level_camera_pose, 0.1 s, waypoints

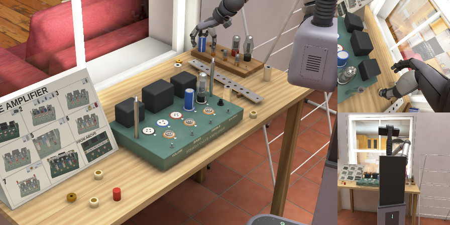R 146 824 1753, 0 100 0, -95 0 31, 58, tips 12 4 105, 20 74 105, 5 74 105, -8 34 55. Base. Camera 1080, 1 54 84, 100 -2 0
R536706688500600500405500531058t500500500i500500500m500500500r500500500 B500500500

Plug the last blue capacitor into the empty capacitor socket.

R538710710500600500411500546059m500501500
